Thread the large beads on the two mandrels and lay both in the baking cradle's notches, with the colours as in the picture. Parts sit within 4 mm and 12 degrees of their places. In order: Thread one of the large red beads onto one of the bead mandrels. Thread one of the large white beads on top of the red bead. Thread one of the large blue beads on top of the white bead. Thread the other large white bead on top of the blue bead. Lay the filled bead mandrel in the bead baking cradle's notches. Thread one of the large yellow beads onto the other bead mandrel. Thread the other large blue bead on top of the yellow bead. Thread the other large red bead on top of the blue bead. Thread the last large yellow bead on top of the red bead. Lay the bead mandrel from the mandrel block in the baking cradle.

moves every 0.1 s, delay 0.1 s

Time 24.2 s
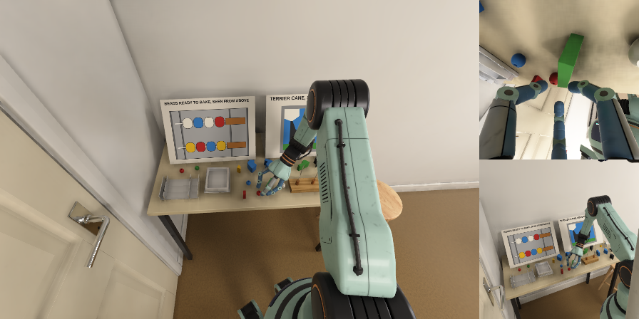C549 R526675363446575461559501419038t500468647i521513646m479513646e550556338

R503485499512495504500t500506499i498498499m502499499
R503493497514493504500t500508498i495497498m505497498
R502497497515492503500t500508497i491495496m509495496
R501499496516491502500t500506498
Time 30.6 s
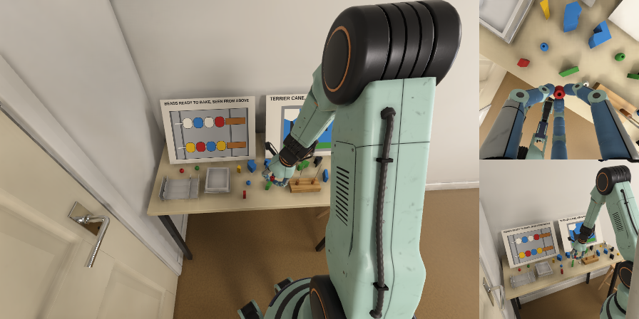C549 R535656364483596520599516505015t500484647i514509647m488507645e541522307

R525473502499519499500t500509496i489492494m508496496
R524473503500519499500m509495496
R524473502501518499500
R525474502501518498500i488491493m509495495
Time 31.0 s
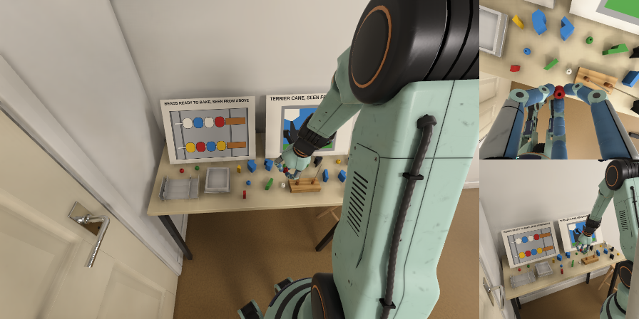C549 R546644365490597524596515477016t500484647i514509647m488507646e543516297

R528479503500518498500
R530485505500516498500
R528493506501512498500
R523500505500507499500
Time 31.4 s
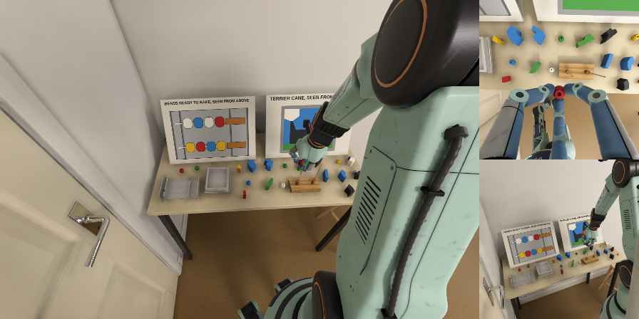C549 R559637367498596526589514456015t500484647i514508647m488507645e545514293

R513505502500503499500t500508496i490492494m507497496
R504507501t500507497i492493496m506498497
R500506500
R499503500500500500500m506497497
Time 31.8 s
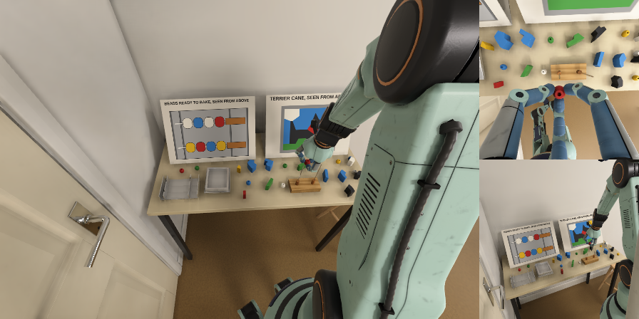C549 R562639368500597526587513453016t500484647i514509647m488508645e546515295

Ri491493495
R500501500
hold
hold
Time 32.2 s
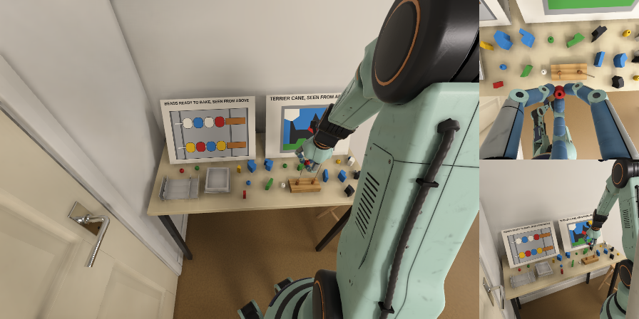C549 R562640368500597526587513453016t500484647i514509647m488507645e546515296

R501505507
R501511513
R500513511
R500512505
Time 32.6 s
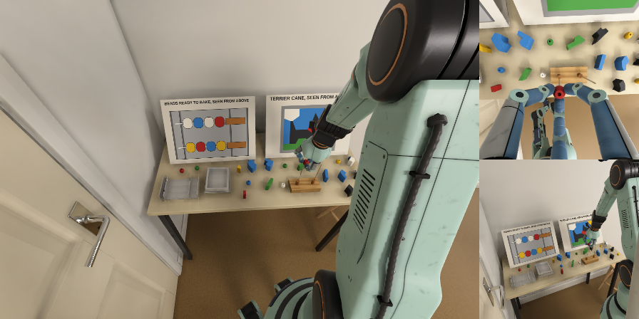C549 R562644371500597526587513453016t500484647i514509647m488507645e547517301

R500511501
R500510500
R500506500
hold
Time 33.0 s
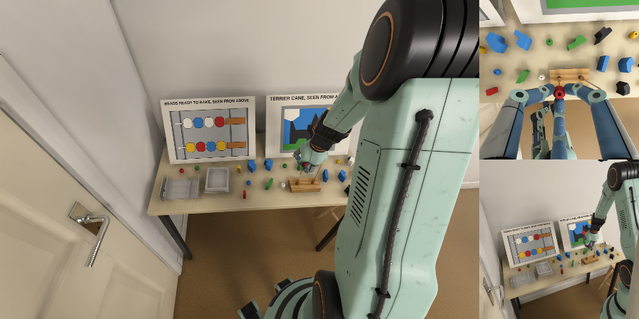C549 R562648372500597526587513453016t500484647i514509647m488507645e548519304

hold
R500509500500500501500
R500520500500501502500
R501528500
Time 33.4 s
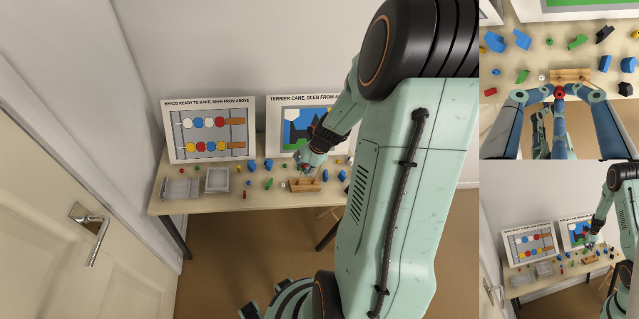C549 R562652372498597526587514453016t500483647i514509647m488507645e549521307

R501533500501500501500
R500534499501500500500
R500530499500500498500i490493495m507496497
R499524500t500508497i489492494m508495496
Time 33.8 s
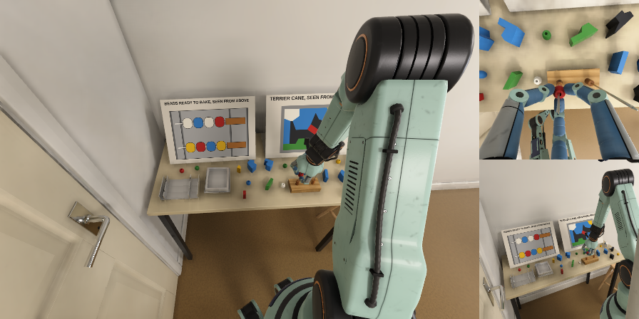C549 R562666372499596526587514453016t500483647i514509647m488507645e550529317

R499517501500499499500t500506497i491493495m506496497
R500508500m506497497
R500502500500500499500t500507497
hold
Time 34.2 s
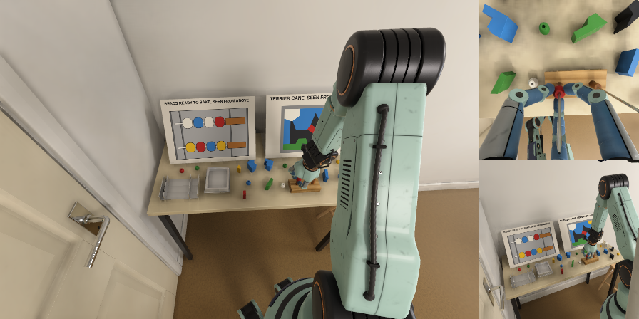C549 R562671372500596526587513453016t500483647i514508647m487507645e550532320

R500500500
hold
hold
Rt500505498i493495497m504498498
Rt500502499i498498499m502499499
